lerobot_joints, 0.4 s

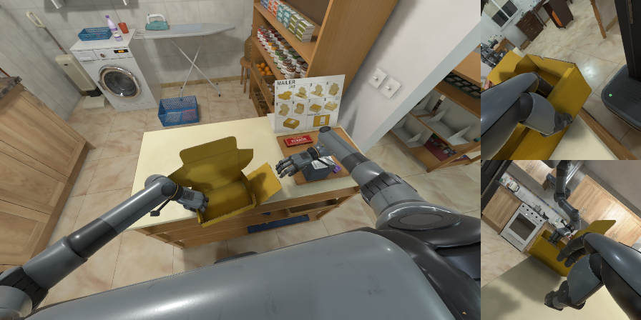R joints 22 46 -22 54 121 -98 -113, 449 -305 921, -9 56 -82, -13 81 57, 59, tips 17 8 124, 27 83 125, 6 84 125, -16 84 121. L joints 17 49 -50 108 78 -60 -68, 383 119 876, 0 0 -100, 27 96 0, 2, tips 23 -38 123, 25 -61 125, 6 -52 125, -14 -64 123. Torso joints 836. Base. Head -12 55. Camera 121 -15 1580, 56 -12 -82, -21 -98 0
{"right_j1.pos": 22.4, "right_j2.pos": 45.7, "right_j3.pos": -22.1, "right_j4.pos": 53.7, "right_j5.pos": 121.2, "right_j6.pos": -98.3, "right_j7.pos": -112.5, "right_grip.pos": 61, "right_thumb_x.pos": 16.9, "right_thumb_y.pos": 8.1, "right_thumb_z.pos": 123.9, "right_index_x.pos": 26.9, "right_index_y.pos": 83.2, "right_index_z.pos": 124.7, "right_middle_x.pos": 5.6, "right_middle_y.pos": 83.7, "right_middle_z.pos": 124.6, "right_ring_x.pos": -15.9, "right_ring_y.pos": 84.4, "right_ring_z.pos": 121.1, "left_j1.pos": 16.5, "left_j2.pos": 49.5, "left_j3.pos": -50.5, "left_j4.pos": 107.9, "left_j5.pos": 78.3, "left_j6.pos": -60.4, "left_j7.pos": -67.5, "left_grip.pos": 2, "left_thumb_x.pos": 23.3, "left_thumb_y.pos": -38.4, "left_thumb_z.pos": 122.6, "left_index_x.pos": 24.8, "left_index_y.pos": -61.1, "left_index_z.pos": 125.2, "left_middle_x.pos": 5.6, "left_middle_y.pos": -52.4, "left_middle_z.pos": 124.8, "left_ring_x.pos": -14.1, "left_ring_y.pos": -64.3, "left_ring_z.pos": 122.5, "t1.pos": 835.6, "forward.pos": 0.0, "left.pos": 0.0, "turn_left.pos": 0.0, "pan.pos": -12.0, "tilt.pos": 54.9}

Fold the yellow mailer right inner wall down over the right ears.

{"right_j1.pos": 16.2, "right_j2.pos": 48.6, "right_j3.pos": -22.8, "right_j4.pos": 70.9, "right_j5.pos": 123.7, "right_j6.pos": -89.8, "right_j7.pos": -104.8, "right_grip.pos": 61, "right_thumb_x.pos": 16.9, "right_thumb_y.pos": 8.8, "right_thumb_z.pos": 123.9, "right_index_x.pos": 26.8, "right_index_y.pos": 83.8, "right_index_z.pos": 124.7, "right_middle_x.pos": 5.6, "right_middle_y.pos": 84.5, "right_middle_z.pos": 124.6, "right_ring_x.pos": -16.0, "right_ring_y.pos": 84.4, "right_ring_z.pos": 121.3, "left_j1.pos": 16.7, "left_j2.pos": 48.9, "left_j3.pos": -50.8, "left_j4.pos": 106.6, "left_j5.pos": 78.4, "left_j6.pos": -60.2, "left_j7.pos": -68.3, "left_grip.pos": 0, "left_thumb_x.pos": 21.9, "left_thumb_y.pos": -57.2, "left_thumb_z.pos": 115.5, "left_index_x.pos": 23.8, "left_index_y.pos": -50.2, "left_index_z.pos": 121.5, "left_middle_x.pos": 5.6, "left_middle_y.pos": -42.5, "left_middle_z.pos": 119.6, "left_ring_x.pos": -13.8, "left_ring_y.pos": -64.2, "left_ring_z.pos": 122.6, "t1.pos": 835.4, "forward.pos": 0.0, "left.pos": 0.0, "turn_left.pos": 0.0, "pan.pos": -12.1, "tilt.pos": 54.8}
